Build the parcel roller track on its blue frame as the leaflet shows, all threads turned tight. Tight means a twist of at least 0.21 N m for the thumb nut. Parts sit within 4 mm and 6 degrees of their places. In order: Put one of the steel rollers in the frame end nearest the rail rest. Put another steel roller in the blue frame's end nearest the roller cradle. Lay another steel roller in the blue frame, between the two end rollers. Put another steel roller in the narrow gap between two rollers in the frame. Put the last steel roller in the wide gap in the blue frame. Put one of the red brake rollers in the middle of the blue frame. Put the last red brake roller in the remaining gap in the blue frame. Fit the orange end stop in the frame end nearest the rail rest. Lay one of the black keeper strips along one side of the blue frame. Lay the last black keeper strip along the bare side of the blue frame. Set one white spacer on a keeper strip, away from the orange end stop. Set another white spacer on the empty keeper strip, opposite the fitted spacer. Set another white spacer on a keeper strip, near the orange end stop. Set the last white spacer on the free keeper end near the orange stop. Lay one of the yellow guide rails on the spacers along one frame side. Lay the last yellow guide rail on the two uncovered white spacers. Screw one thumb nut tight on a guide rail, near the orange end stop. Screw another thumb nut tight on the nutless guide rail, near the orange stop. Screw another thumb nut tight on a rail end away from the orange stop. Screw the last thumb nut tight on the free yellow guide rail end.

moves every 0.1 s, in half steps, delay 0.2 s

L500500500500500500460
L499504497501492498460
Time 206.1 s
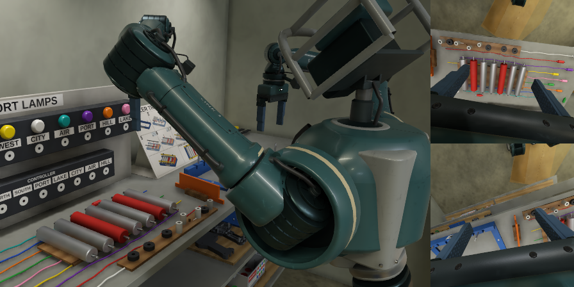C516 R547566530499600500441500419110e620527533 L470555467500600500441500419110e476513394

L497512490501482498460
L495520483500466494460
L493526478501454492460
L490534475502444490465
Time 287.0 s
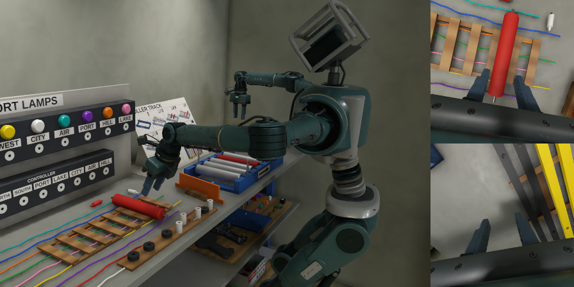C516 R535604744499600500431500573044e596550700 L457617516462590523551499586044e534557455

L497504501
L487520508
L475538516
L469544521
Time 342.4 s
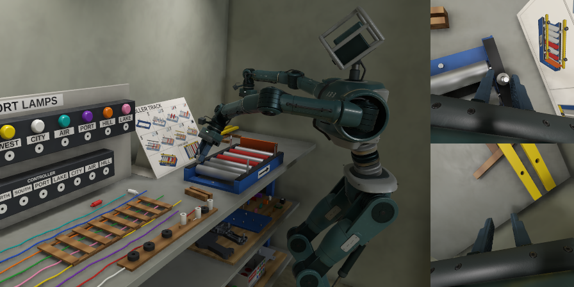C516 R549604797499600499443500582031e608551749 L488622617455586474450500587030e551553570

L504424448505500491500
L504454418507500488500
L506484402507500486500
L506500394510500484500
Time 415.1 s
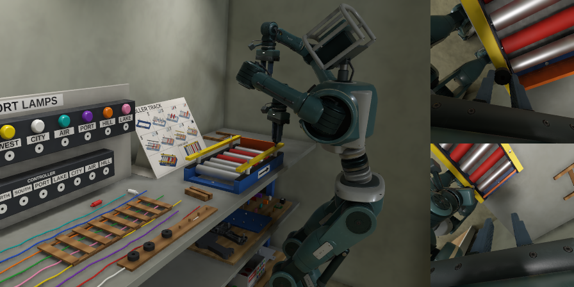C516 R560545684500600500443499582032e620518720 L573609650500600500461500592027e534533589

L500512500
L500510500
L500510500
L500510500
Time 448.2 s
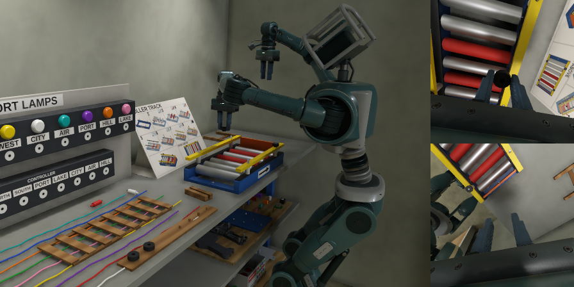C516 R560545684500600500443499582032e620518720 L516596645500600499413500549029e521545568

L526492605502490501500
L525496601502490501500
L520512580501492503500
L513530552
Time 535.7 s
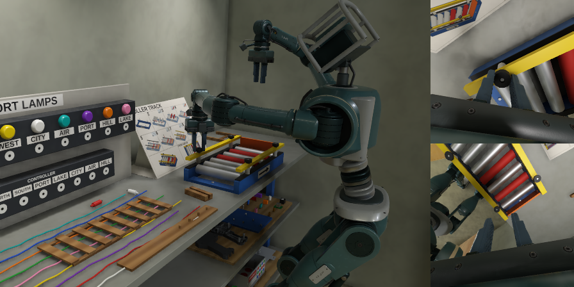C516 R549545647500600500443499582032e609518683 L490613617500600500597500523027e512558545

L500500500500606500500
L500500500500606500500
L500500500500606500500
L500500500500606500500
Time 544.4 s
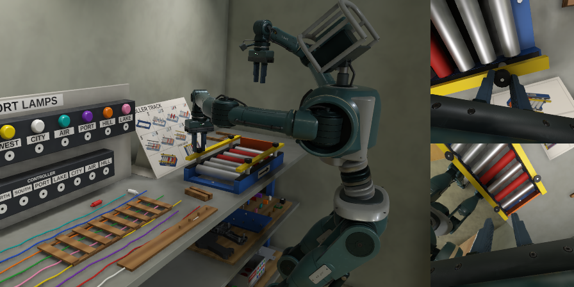C516 R549545647500600500443499582032e609518683 L489614617500600501414500449027e512560545

L500500500500416500500
L500500500500398500500
L500500500500396500500
L500500500500396500500
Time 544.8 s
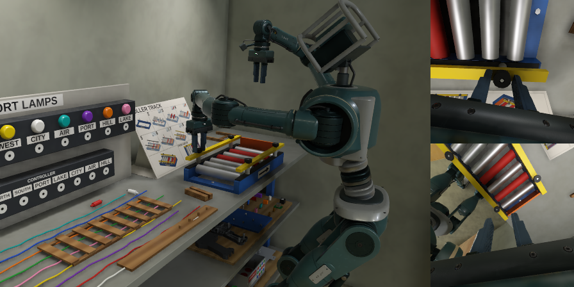C516 R549545647500600500443499582032e609518683 L490614617500600500443500418036e512560545

L500500500500394500500
L500500500500394500500
L500500500500396500500
L499500502500396500500
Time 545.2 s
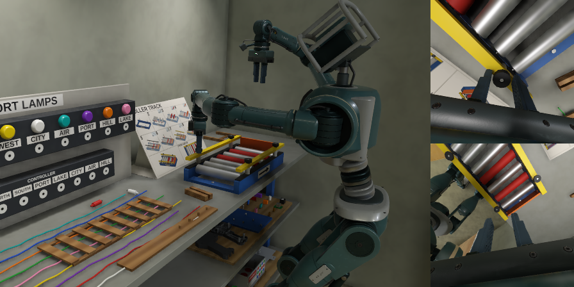C516 R549545647500600500443499582032e609518683 L490614617500600500517500401036e512560545

L500500500500396500500
L500500500500396500500
L500500500500394500500
L500500500500394500500
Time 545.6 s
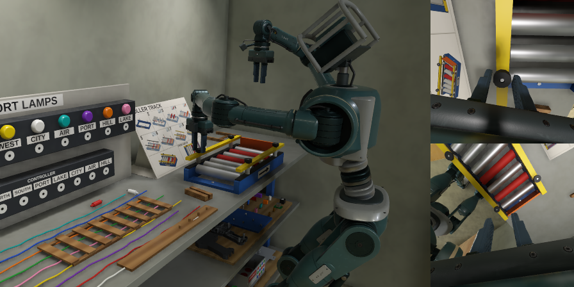C516 R549545647500600500443499582032e609518683 L490614617500600500580500440036e512559545

L500500500500394500500
L500500500500396500500
L500500500499402502479
L500500500499436502500
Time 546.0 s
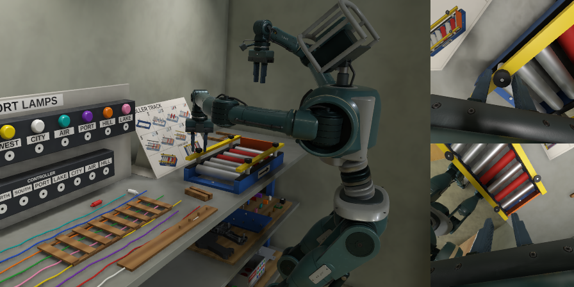C516 R549545647500600500443499582032e609518683 L490614617500600500599500515036e512559545

L500500500500480500500
L500500500500532500500
L500500500500572500500
L500500500500592500500
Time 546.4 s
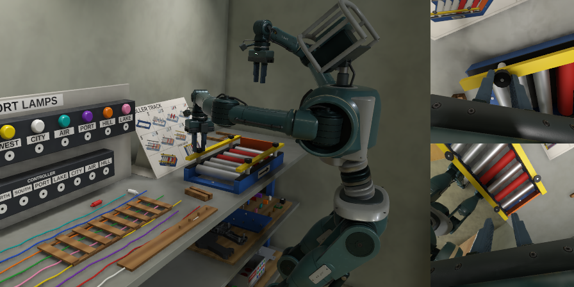C516 R549545647500600500443499582032e609518683 L490614617499600500589501547028e512559545

L500500500500594500500
L500500500500594500500
L500500500500594500500
L500500500498596499500
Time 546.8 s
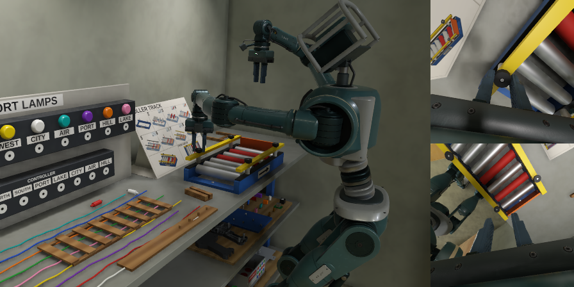C516 R549545647500600500443499582032e609518683 L490614617499600500599501483028e512559545

L500500500498594499500
L500500500500594500500
L500500500501594498500
L500500500499594497500
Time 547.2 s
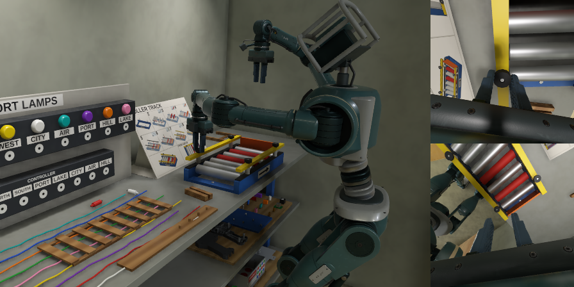C516 R549545647500600500443499582032e609518683 L490614617499600500565501424028e512559545

L500500500500594500500
L500500500500584500500
L500500500500574500500
L500500500500568500500
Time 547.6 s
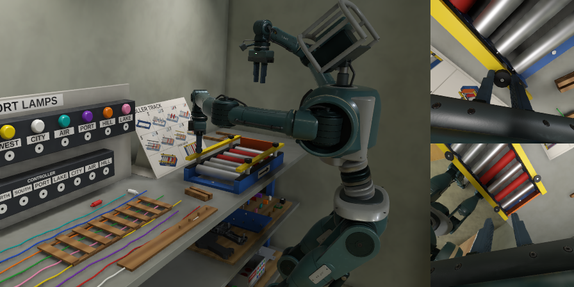C516 R549545647500600500443499582032e609518683 L490614617500600500501500400027e512560545

L500500500500564500500
L500500500500540500500
hold
L500500500500504500500
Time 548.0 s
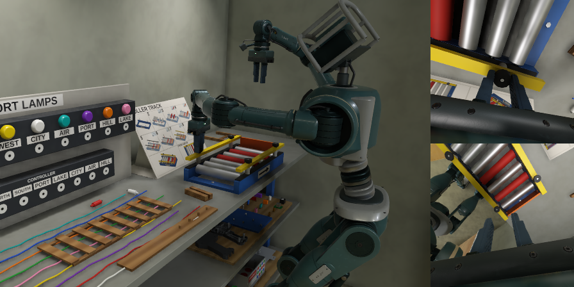C516 R549545647500600500443499582032e609518683 L490614617500600500456500410027e512560545

hold
hold
L501500498500528500500
L501500498500550500500
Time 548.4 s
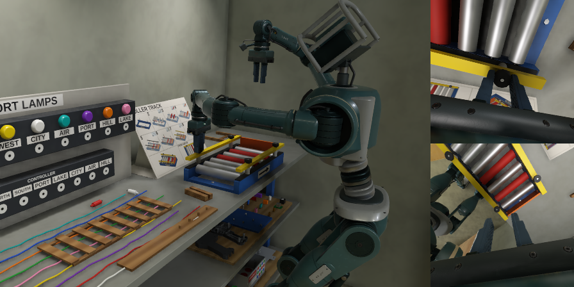C516 R549545647500600500443499582032e609518683 L490614617500600500453500412027e512560545

L500500500500540500500
hold
hold
hold
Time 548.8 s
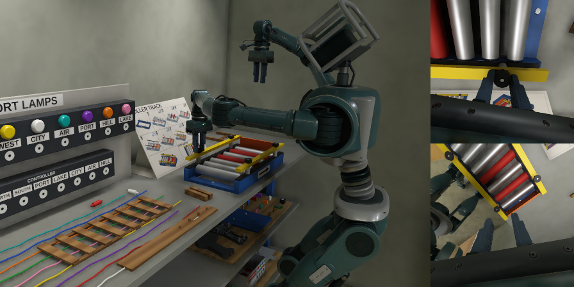C516 R549545647500600500443499582032e609518683 L490614617500600500434500425027e512560545

L501500498500504500513
hold
L500500500500502500500
hold
L502488501
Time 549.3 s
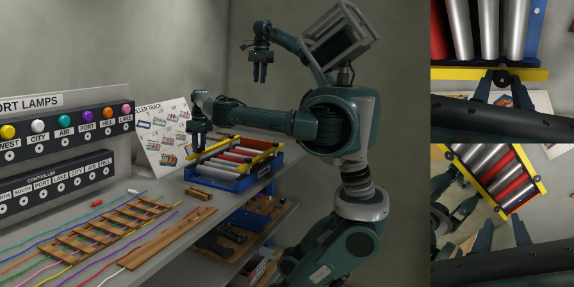C516 R549545647500600500443499582032e609518683 L490614617500600500433500425037e512560545

L505466498
L512444491500498500500
L524430485
L537426481500498500500
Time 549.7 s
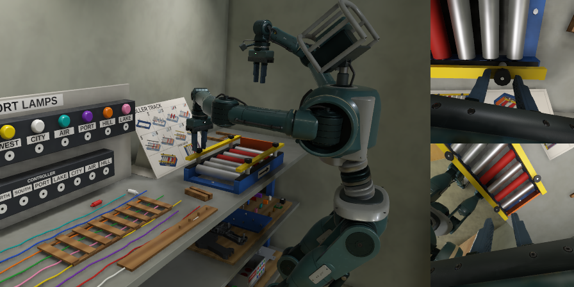C516 R549545647500600500443499582032e609518683 L490611617500600500433500426040e512558545

L545430476
L544440473
L536450477
L524468485
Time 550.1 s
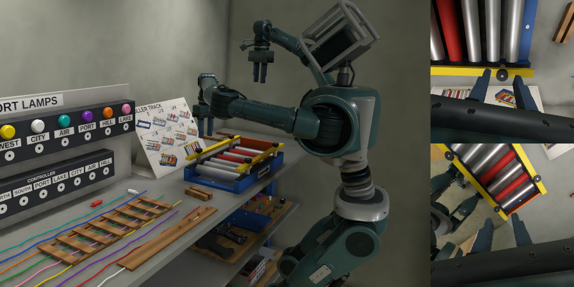C516 R549545647500600500443499582032e609518683 L497596613499600500434500425040e511551539

L512486496
hold
hold
hold
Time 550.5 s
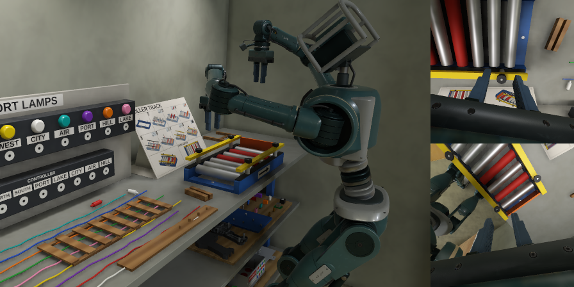C516 R549545647500600500443499582032e609518683 L503588609500600500434500425040e510547536

hold
hold
hold
hold
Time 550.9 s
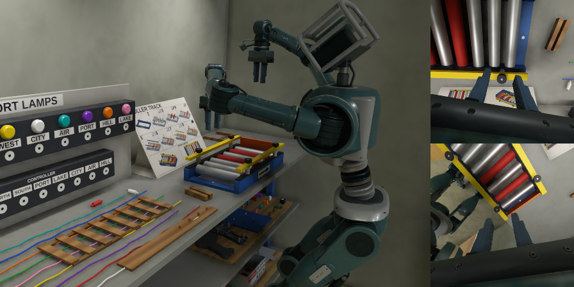C516 R549545647500600500443499582032e609518683 L503588610500600500434500425040e510547536

hold
hold
hold
hold
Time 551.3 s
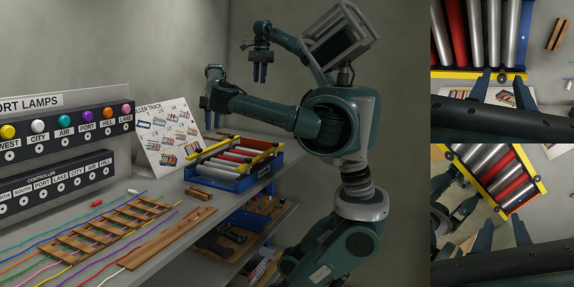C516 R549545647500600500443499582032e609518683 L503588610500600500434500425040e510547536

done
